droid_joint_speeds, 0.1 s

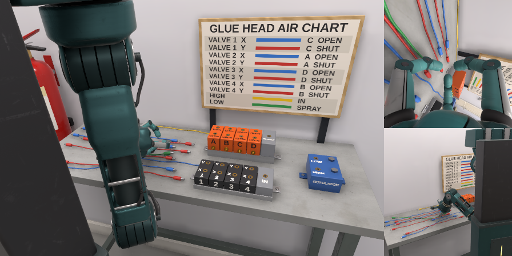R joints -48 -11 140 -7 -99 66, 384 170 59, 88 -4 -48, 40 -48 78, 25, tips 0 -21 137, 18 11 137, -18 10 136. Torso joints 645. Base. Camera -194 -362 534, 72 50 -48, 54 -84 -5

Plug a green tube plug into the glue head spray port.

[-0.04, 0.27, -0.07, 0.04, 0.04, 1.43, 0.83, 0.000, 0.000, 0.000, 0.000, 0.000, 0.000, 0.000, 0.000, 0.000, 0.000, 0.000, 0.000, 0.00]
